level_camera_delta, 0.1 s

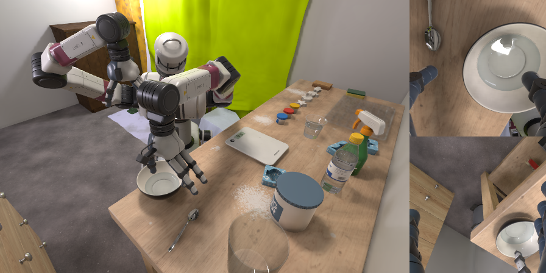R -254 333 657, 0 100 0, 100 0 5, 126, tips 0 -75 145, 23 74 147, 0 74 147, -23 74 147. L -96 438 415, 2 100 -8, -86 5 51, 93, tips 0 59 146, 23 -102 129, 0 -52 147, -23 -102 129. Camera 554, 1 59 81, 100 -1 0

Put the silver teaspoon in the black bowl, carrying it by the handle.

R500500500 L517499479494500499484t500493500i500500500m500512495r500500500
